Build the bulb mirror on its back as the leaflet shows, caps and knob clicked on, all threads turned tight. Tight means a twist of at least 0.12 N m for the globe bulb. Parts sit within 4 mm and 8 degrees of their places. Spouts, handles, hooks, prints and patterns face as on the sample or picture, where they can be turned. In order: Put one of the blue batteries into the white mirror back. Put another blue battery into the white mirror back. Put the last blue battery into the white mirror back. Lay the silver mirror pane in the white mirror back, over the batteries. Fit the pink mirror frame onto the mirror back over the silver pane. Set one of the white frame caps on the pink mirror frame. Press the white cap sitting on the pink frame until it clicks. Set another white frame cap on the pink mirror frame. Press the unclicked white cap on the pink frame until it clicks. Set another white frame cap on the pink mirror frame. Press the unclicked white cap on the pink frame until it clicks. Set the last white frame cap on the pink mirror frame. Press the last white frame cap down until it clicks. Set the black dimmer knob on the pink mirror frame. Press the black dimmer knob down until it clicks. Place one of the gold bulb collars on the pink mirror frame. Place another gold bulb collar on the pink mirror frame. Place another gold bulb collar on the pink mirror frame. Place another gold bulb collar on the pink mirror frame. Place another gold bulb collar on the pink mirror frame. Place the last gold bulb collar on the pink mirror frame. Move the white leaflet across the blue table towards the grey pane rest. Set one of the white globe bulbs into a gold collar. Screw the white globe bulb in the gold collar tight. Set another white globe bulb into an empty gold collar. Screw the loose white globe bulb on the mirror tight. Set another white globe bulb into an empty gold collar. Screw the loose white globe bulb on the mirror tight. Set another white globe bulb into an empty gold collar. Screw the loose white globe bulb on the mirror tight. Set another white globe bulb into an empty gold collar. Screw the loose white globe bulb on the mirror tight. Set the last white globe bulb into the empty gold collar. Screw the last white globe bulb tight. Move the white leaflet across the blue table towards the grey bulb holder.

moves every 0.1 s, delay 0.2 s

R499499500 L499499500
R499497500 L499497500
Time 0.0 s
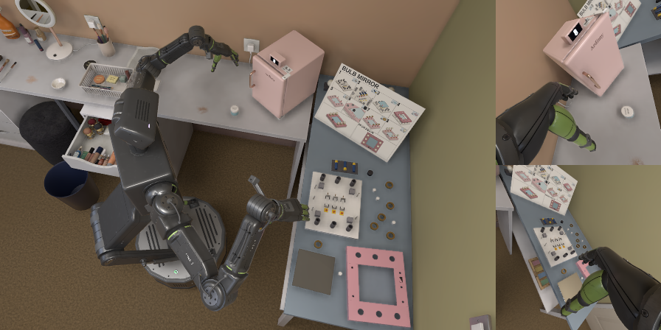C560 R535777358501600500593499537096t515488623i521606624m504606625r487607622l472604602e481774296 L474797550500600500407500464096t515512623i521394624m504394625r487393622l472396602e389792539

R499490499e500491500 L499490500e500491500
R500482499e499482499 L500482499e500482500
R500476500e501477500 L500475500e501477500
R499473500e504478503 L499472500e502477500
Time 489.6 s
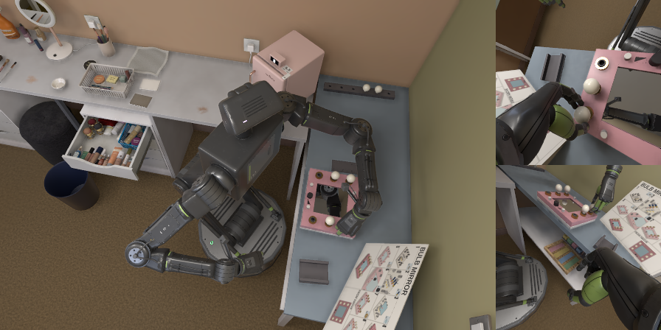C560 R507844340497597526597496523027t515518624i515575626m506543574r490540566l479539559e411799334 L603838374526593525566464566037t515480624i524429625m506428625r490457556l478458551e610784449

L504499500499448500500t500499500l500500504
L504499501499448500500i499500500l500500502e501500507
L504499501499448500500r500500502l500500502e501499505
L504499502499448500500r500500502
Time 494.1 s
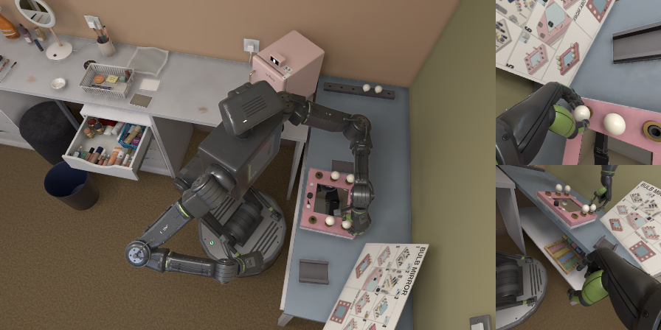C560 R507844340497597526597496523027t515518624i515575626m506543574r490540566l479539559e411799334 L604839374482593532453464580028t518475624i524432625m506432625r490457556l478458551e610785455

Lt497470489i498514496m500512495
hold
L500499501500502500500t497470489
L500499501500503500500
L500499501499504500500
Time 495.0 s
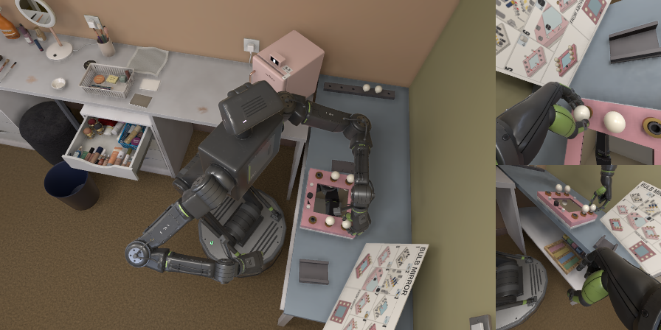C560 R507844340497597526597496523027t515518624i515575626m506543574r490540566l479539559e411799334 L604839374483593532457464583027t518474624i523432625m506432625r490457556l478458551e610785456

hold
L500499501t495480494i499510498m501508497
Lt499495499i500502499m500502499
Lt500502500i500499500m500499500
Lt500503500i500497500m500497500
Lt499507500i500494500m500493500r500500501l500500501
Lt497511500i500490500m500489500r500502504l500501504
Lt497508500i500494500m500493500r500501503l501503504
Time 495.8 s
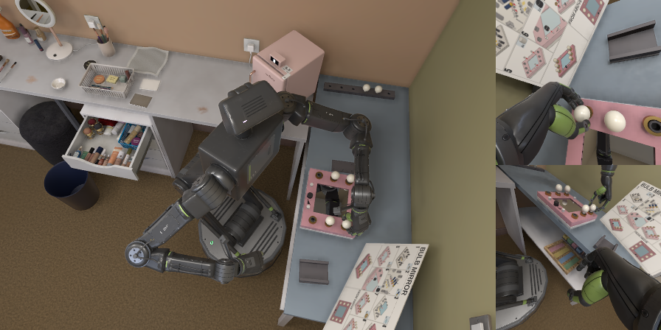C560 R507844340497597526597496523027t515518624i515575626m506543574r490540566l479539559e411799334 L604839374484593532459464584032t519477624i523429625m506430625r490457556l478458551e610785455

Lt497503500r500502506l501502505
Ll500500503
Lr500500504l500500503
Lr500500502
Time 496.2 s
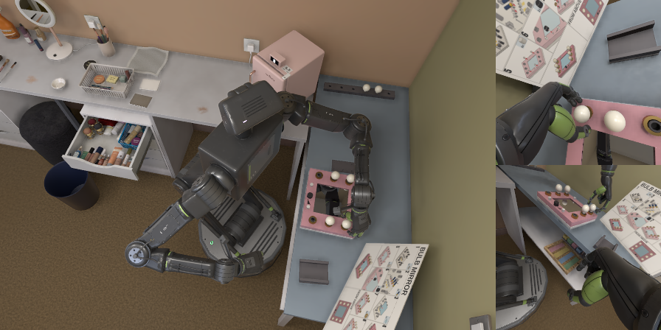C560 R507844340497597526597496523027t515518624i515575626m506543574r490540566l479539559e411799334 L604839374484593532459465584050t516486624i523421625m506421625r490459560l479461555e610785456

L500498501r500500502l500500502
L500496501r500500502
L500490501
L503483503501500500500r500500501l501500501
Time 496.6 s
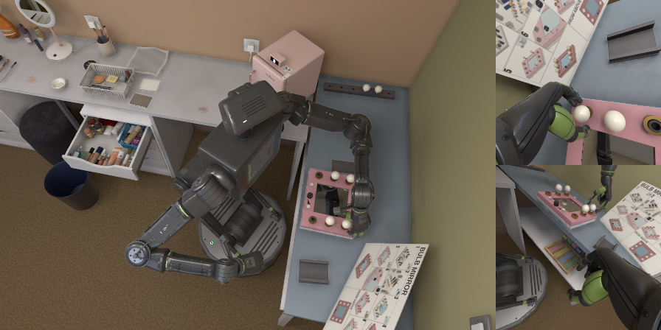C560 R507844340497597526597496523027t515518624i515575626m506543574r490540566l479539559e411799334 L604839374484593532459464584049t515485624i523421625m506421625r490460564l478461558e610785456

L512476508503498498500
L523474516506496495500
L532475524509494493500
L538480532510491493500
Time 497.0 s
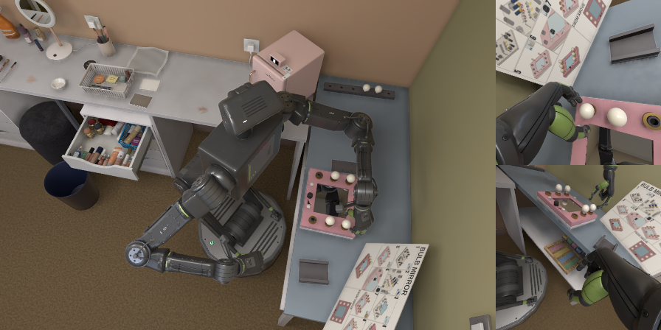C560 R507844340497597526597496523027t515518624i515575626m506543574r490540566l479539559e411799334 L607832376485593534458463583049t515485624i523421625m506421625r490460566l479461560e611782456

L538487539508488495500e504484521
L536492544506486496500
L534495546504485496500
L532497547503484496500
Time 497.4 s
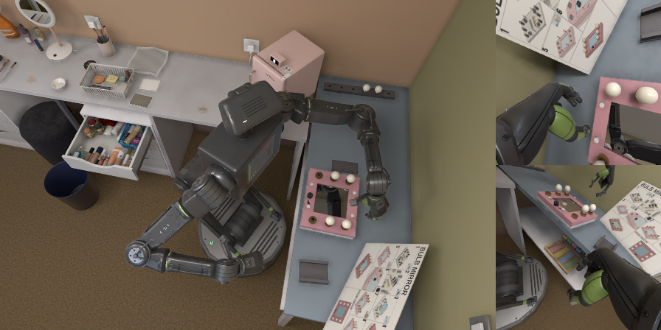C560 R507844340497597526597496523027t515518624i515575626m506543574r490540566l479539559e411799334 L621824389488589544444457571049t515485624i523421625m506421625r490460566l479461560e613775462

L531499549503483497500
L529501548502482497500
L529502549502481496500
L529503549502481496500e493497530
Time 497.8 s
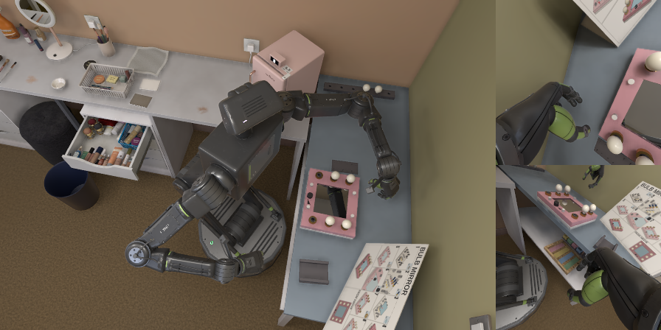C560 R507844340497597526597496523027t515518624i515575626m506543574r490540566l479539559e411799334 L635822410481587545427457553049t515485624i523421625m506421625r490460566l479461560e612773476

L529503550502480496500e493495527
L528504550502479495500e492496526
L527505550502478495500
L526505550502478495500
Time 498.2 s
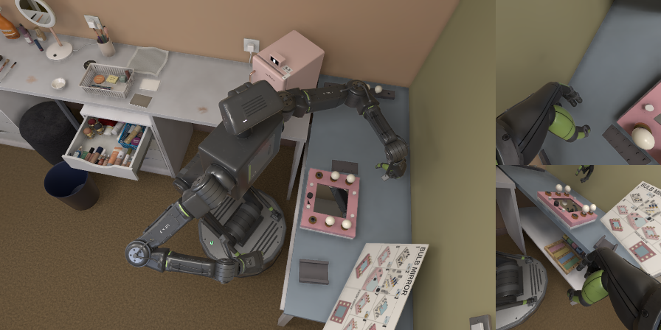C560 R507844340497597526597496523027t515518624i515575626m506543574r490540566l479539559e411799334 L647824431473587540413460528049t515485624i523421625m506421625r490460566l479461560e609772489

L525505551503478495500
L523505551504479496500
L521504552504481496500
L519504552505483496500
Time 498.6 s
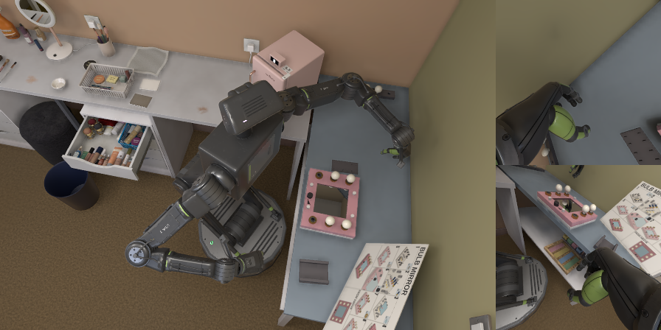C560 R507844340497597526597496523027t515518624i515575626m506543574r490540566l479539559e411799334 L658827453467588533406466496049t515485624i523421625m506421625r490460566l479461560e605772498

L516504554506484496500
L513503554506485497500e494496511
L511502554506487497500
L510501555507488497500
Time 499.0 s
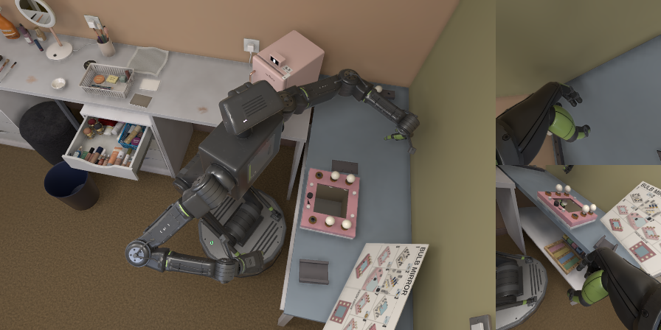C560 R507844340497597526597496523027t515518624i515575626m506543574r490540566l479539559e411799334 L665829476462588530409472468049t515485624i523421625m506421625r490460566l479461560e603772503

L507501555507490498500
L505501555507491499500
L504501555507492499500
L502501555507492499500
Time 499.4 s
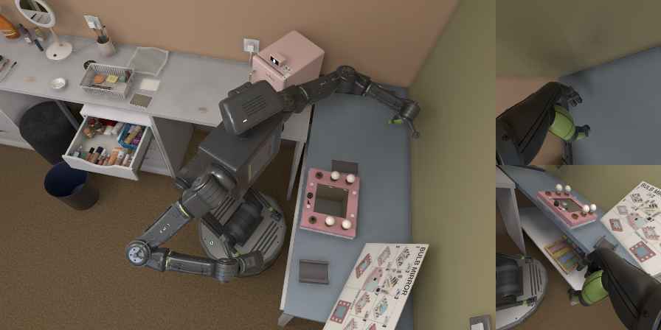C560 R507844340497597526597496523027t515518624i515575626m506543574r490540566l479539559e411799334 L669830500459586531416478449049t515485624i523421625m506421625r490460566l479461560e600771507

L502500554507493499500
L502499553507493499500
L502500551507493498500
L502501550506493496500
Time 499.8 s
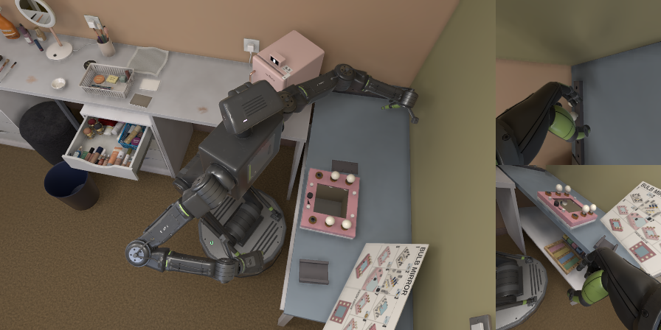C560 R507844340497597526597496523027t515518624i515575626m506543574r490540566l479539559e411799334 L670831525456583534423485438049t515485624i523421625m506421625r490460566l479461560e599772509

L502501550505493493500
L503501546503492490500
L503502538502492484500
L502503529501493479500
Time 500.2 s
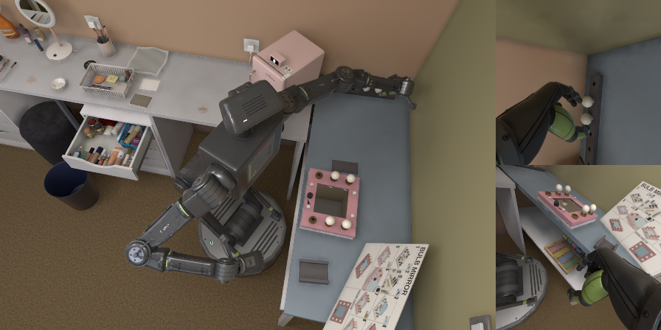C560 R507844340497597526597496523027t515518624i515575626m506543574r490540566l479539559e411799334 L670832545455582535430492429049t515485624i523421625m506421625r490460566l479461560e600774507

L501504521500494477500
L500506513499495478500
L500508506500497484500
L500508503500498491500
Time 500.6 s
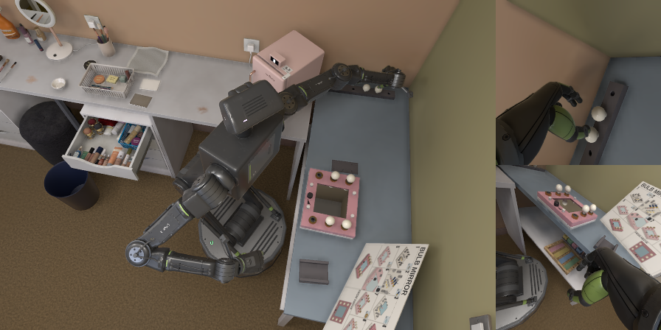C560 R507844341497597526597496523027t515518624i515575626m506543574r490540566l479539559e411799334 L672834561476591533441514421049t515485624i523421625m506421625r490460566l479461560e595774514

L500505500500499496500
L500501499
hold
hold
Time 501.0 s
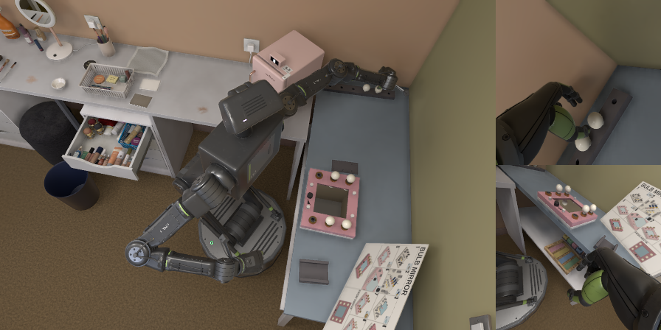C560 R507844341497597526597496523027t515518624i515575626m506543574r490540566l479539559e411799334 L673838564490594533446523419049t515485624i523421625m506421625r490460566l479461560e592773518

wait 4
L500498498
hold
hold
L499506498
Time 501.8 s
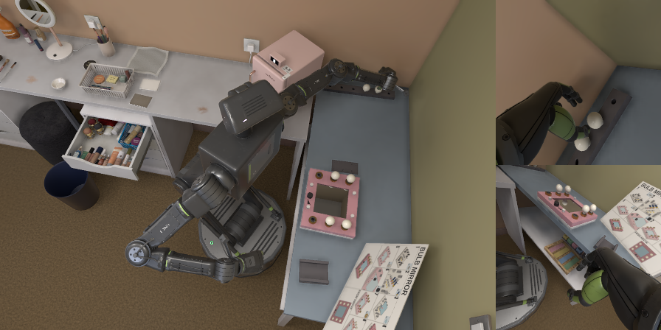C560 R507844341497597526597496523027t515518624i515575626m506543574r490540566l479539559e411799334 L673838563490594533446523419049t515485624i523421625m506421625r490460566l479461560e592773517

L498512497501499500500
L498516498e505506493
L499516499e505505492
L500514498
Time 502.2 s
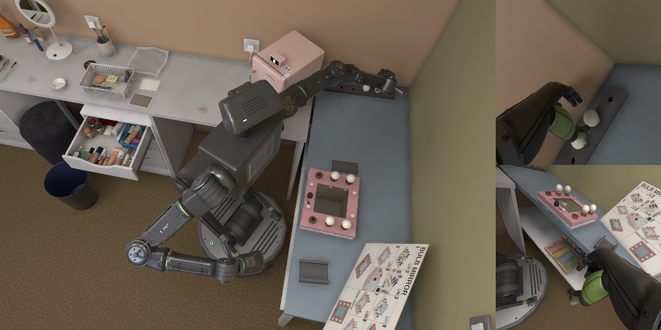C560 R507844341497597526597496523027t515518624i515575626m506543574r490540566l479539559e411799334 L672841563490594534447524418049t515485624i523421625m506421625r490460566l479461560e592774517

L500511499
L499506499
hold
hold
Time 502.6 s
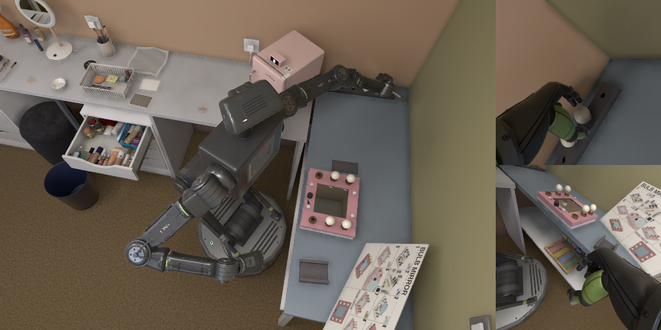C560 R507844340497597526597496523027t515518624i515575626m506543574r490540566l479539559e411799334 L672848563490594534447524418049t515485624i523421625m506421625r490460566l479461560e594777513

hold
L500499499t500488500i501512500m501511500
hold
Lt500489500i500507500m500511500
Lt500497499m500501499r500500499l500500499
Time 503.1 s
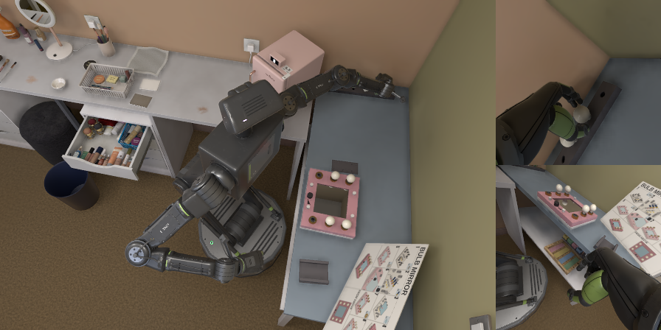C560 R507844341497597526597496523027t515518624i515575626m506543574r490540566l479539559e411799334 L672848563490594534447524418037t515479625i524428626m506427625r490460566l479461560e594777513

Lt500493498i499503499m500502499r500500497l500500498
Lt501489497i499505498m500503498l500500497
L500498499t501490498m500504499r500500497
L500496499t501490498i499506499m500506499r500500497l501499498
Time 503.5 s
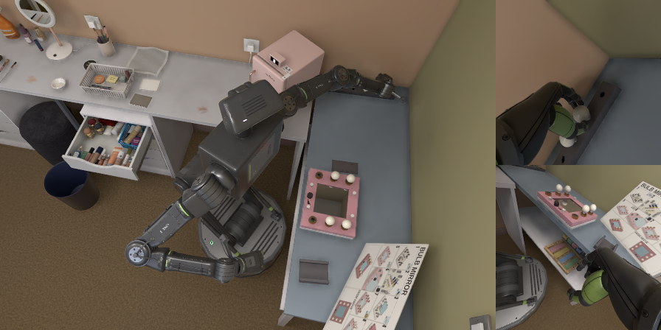C560 R507844341497597526597496523027t515518624i515575626m506543574r490540566l479539559e411799334 L672848563490594534447524418030t515475624i524431625m507430625r490460564l479461558e594777513

L500493499r500500497l501499498
L499489500r500500497l501499498
L499484499r500500497l500500498
L500479498
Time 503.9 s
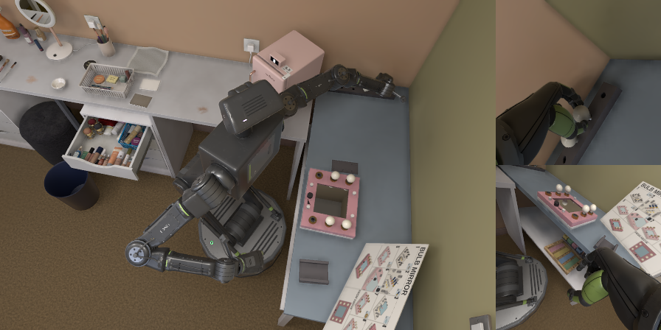C560 R507844341497597526597496523027t515518624i515575626m506543574r490540566l479539559e411799334 L672846563490594534447524419029t515475624i524431625m507430625r490460561l479460555e594777514

L503480488501502504500r500499497l500500498
L506488473503505510500
L508496457503508514500
L507500449502512514500r499499499l500499499
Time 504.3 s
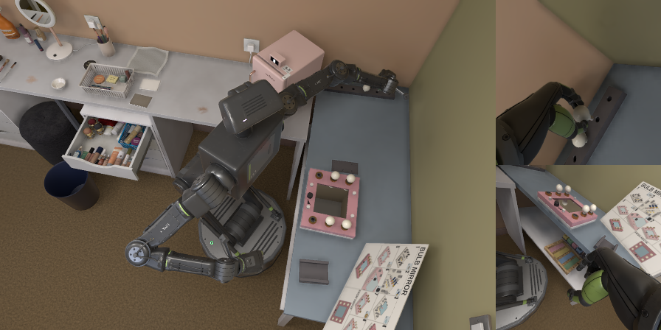C560 R507844341497597526597496523027t515518624i515575626m506543574r490540566l479539559e411799334 L673839560487593535444522420029t515475624i524431625m507430625r491459558l479460553e593773516

L504501446499515513500
L501501445496517511500
L500501445493518510500m499506498r500499499l500499499
L498500446492518510500
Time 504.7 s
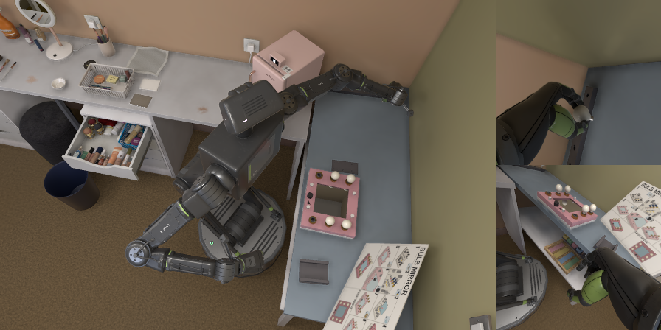C560 R507844340497597526597496523027t515518624i515575626m506543574r490540566l479539559e411799334 L676839538476589539427509433029t515475624i524431625m507430625r490458556l478459552e596774512

L498500445492519510500
L498500444492519510500
L496501444493519510500e505497493
L493500445493520509500
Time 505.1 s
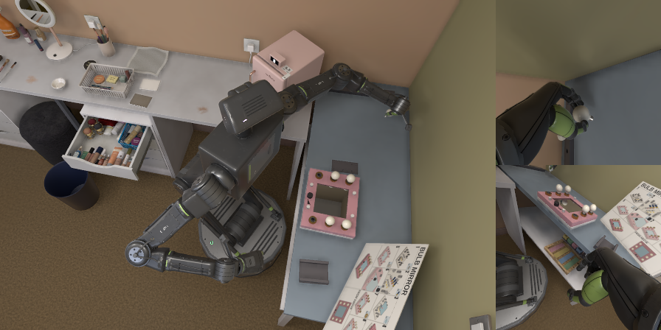C560 R507844340497597526597496523027t515518624i515575626m506543574r490540566l479539559e411799334 L676839514474589536410491456029t515475624i523431625m506431625r490457556l478458551e597773511

L489498446493521509500
L486497446494522509500
L483497447495523508500
L481497449495523507500
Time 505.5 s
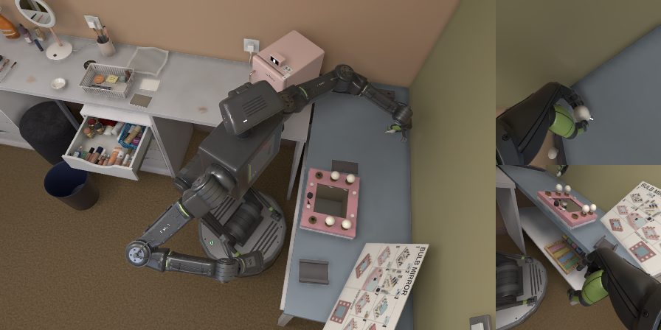C560 R507844340497597526597496523027t515518624i515575626m506543574r490540566l479539559e411799334 L673840490473590535404476488029t515475624i523431625m506431625r490457556l478458551e599772509

L478496450495523507500t500490498
L475495451495524507500
L473494452495524506500e503496496
L471493454495524506500
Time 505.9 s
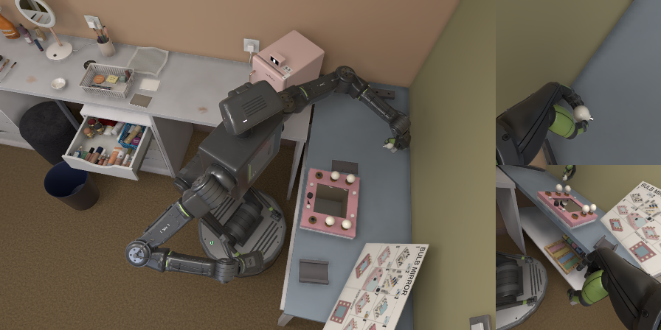C560 R507844340497597526597496523027t515518624i515575626m506543574r490540566l479539559e411799334 L665838468477589538409466524029t515475624i523431625m506431625r490457556l478458551e600773507

L469493455495524506500
L468493457495524506500
L467493457496524506500
L467493457496524506500
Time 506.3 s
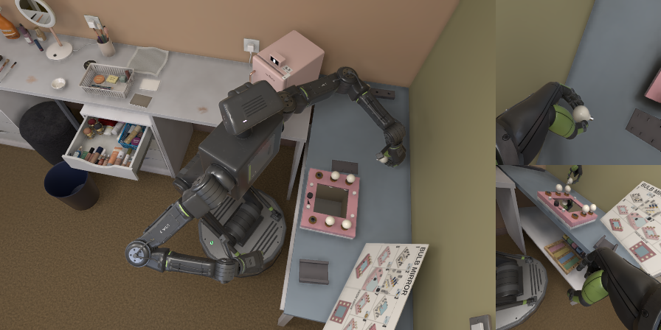C560 R507844340497597526597496523027t515518624i515575626m506543574r490540566l479539559e411799334 L653836448484591539427462557029t515475624i523431625m506431625r490457556l478458551e601772505

L467493458496524505500
L465493458496525505500
L463493459495525505500
L461493461495524504500e507501483
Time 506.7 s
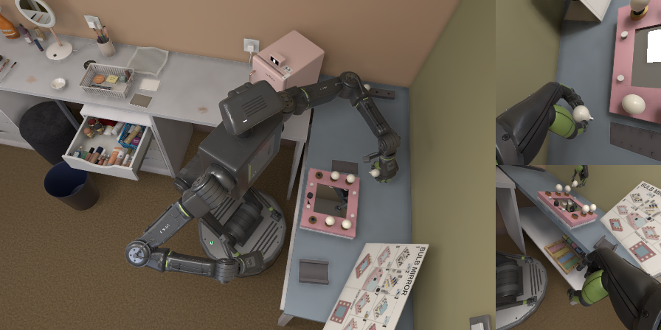C560 R507844340497597526597496523027t515518624i515575626m506543574r490540566l479539559e411799334 L639833428492592538456462582029t515475624i523431625m506431625r490457556l478458551e604773500

L459494463493524502500e506501484
L458494465491524501500e504503488
L457496470489523500500e502505492
L454496473485523499500
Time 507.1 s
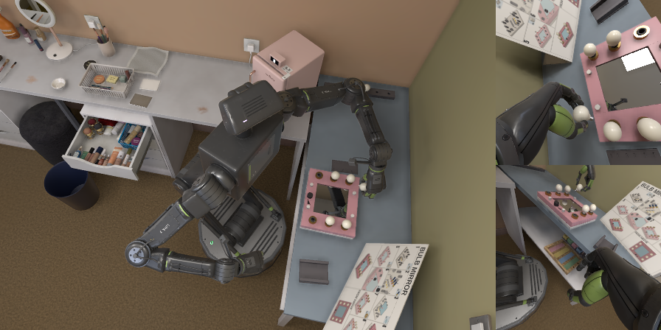C560 R507844340497597526597496523027t515518624i515575626m506543574r490540566l479539559e411799334 L623830411501595531491469595029t515475624i523431625m506431625r490457556l478458551e607774493

L453497478483521499500
L453498482480519499500
L453500483480517499500
L455500483481514500500
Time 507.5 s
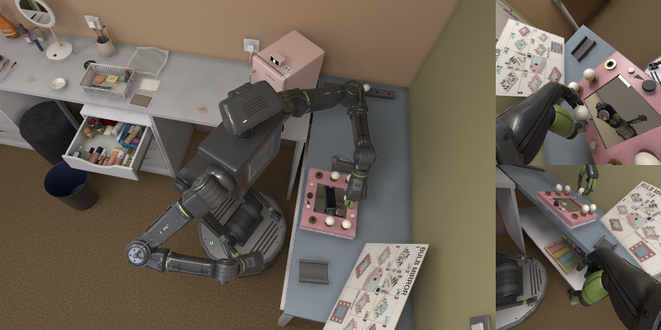C560 R507844340497597526597496523027t515518624i515575626m506543574r490540566l479539559e411799334 L604829398511599507523490597029t515475624i523431625m506431625r490457556l478458551e607777492

L456501483483510500500
L459502483486506500500t499490498i500505499
L460504483489502499500
L463505484492497498500
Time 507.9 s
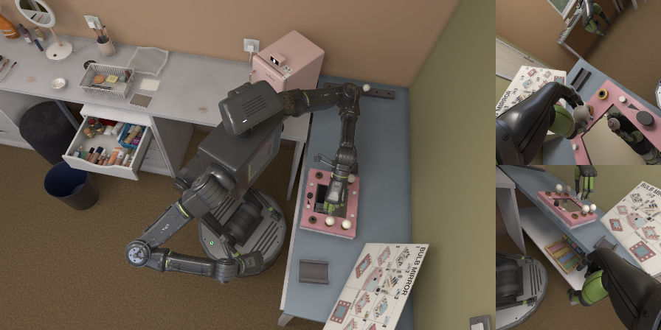C560 R507844340497597526597496523027t515518624i515575626m506543574r490540566l479539559e411799334 L585830389512597479540514590029t515475624i523432625m506431625r490457556l478458551e605783494

L472506487494496499500
L486509493496498499500
L495509498
L499505500
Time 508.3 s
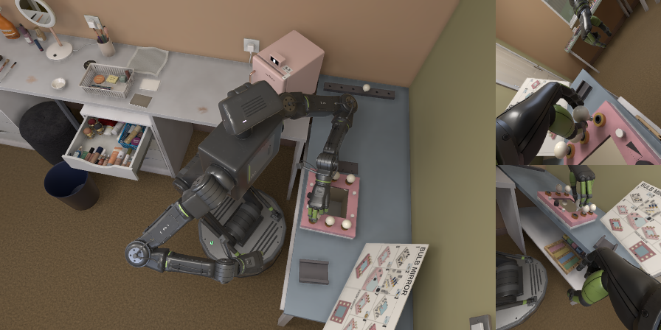C560 R507844340497597526597496523027t515518624i515575626m506543574r490540566l479539559e411799334 L572832382515594470539523589029t513475624i524432625m506431625r490457556l478458551e604793488

hold
Lt502490498
L501500501500499500500
hold
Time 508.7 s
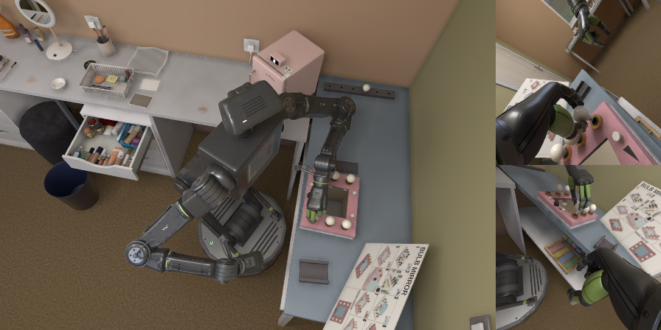C560 R507844340497597526597496523027t515518624i515575626m506543574r490540566l479539559e411799334 L571835382516594469539524589029t513475624i524432625m506431625r490457556l478458551e603796487

hold
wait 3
L501500501
hold
hold
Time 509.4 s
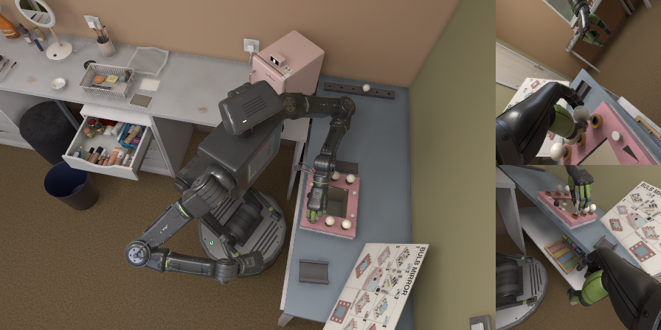C560 R507844340498597526597496523027t515518624i515575626m506543574r490540566l479539559e411799334 L571835382516594469538524590029t514475624i524432625m506431625r490457556l478458551e602796488

L500499501
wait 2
L501498503497500501500
L501498505494500502500
L501499504494500502500
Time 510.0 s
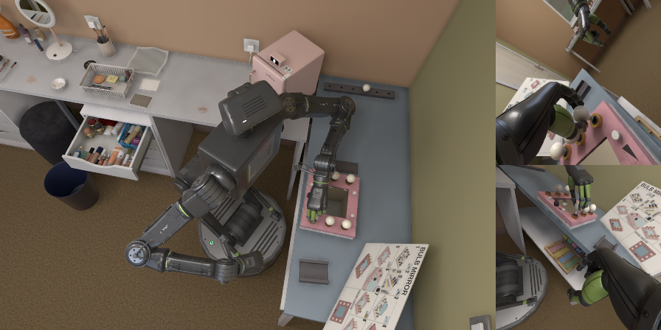C560 R507844340498597526597496523027t515518624i515575626m506543574r490540566l479539559e411799334 L571835382516594469538524590029t514475624i524432625m506431625r490457556l478458551e602796488

L500501503
L501503501
L500505500
L500506500
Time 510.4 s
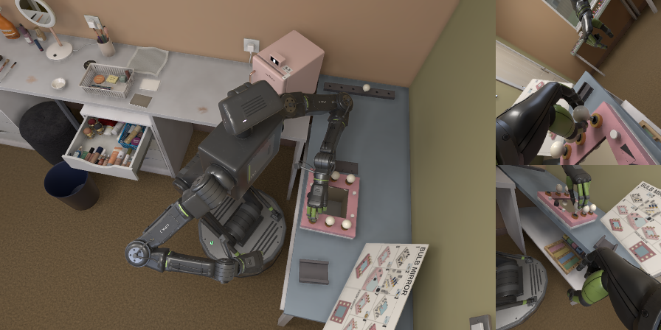C560 R507844340498597526597496523027t515518624i515575626m506543574r490540566l479539559e411799334 L571835383514592462537530588029t514475624i524432625m506431625r490457556l478458551e601796493

L500506501
L500503501499500500500
hold
hold
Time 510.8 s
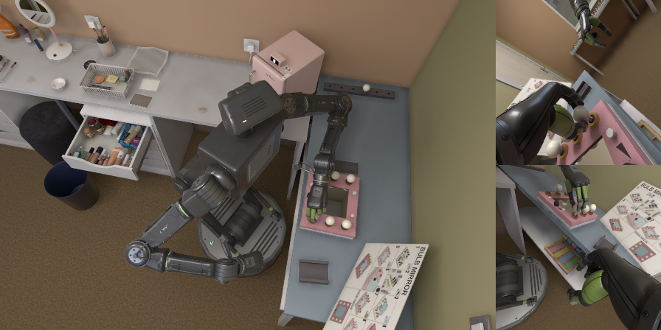C560 R507844340498597526597496523027t515518624i515575626m506543574r490540566l479539559e411799334 L571838383514592462537531588029t514475624i524432625m506431625r490457556l478458551e600797493

hold
L501500501500506500500
L501500501501513500500
L502501501501516500500
L502500502500516501500
